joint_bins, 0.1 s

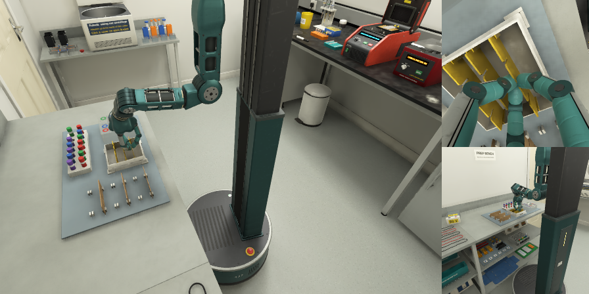R joints -7 -6 105 -35 -76 -124, 390 -30 55, 0 -4 -100, -67 75 -3, 0, tips 0 -6 153, 9 5 152, -7 4 152. Torso joints 837. Base. Camera 238 793 705, -19 -73 -65, -97 25 0

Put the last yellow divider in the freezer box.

128 128 128 128 128 128 0 128 125 130 132 130 130 124 130 130 128 128 128 128
